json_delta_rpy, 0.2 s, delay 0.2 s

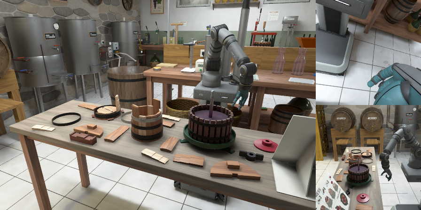R 384 197 104, 35 -35 -87, -75 45 -48, 44, tips 13 0 105, 13 78 106, 5 36 62. Base. Camera 1511 209 514, -86 -37 -36, -40 92 0

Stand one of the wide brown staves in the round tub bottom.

{"arm": {"position": {"x": 4.9, "y": 22.4, "z": -2.6}, "rotation": {"roll": 5.2, "pitch": -3.0, "yaw": -5.5}, "grip": 0.56}}
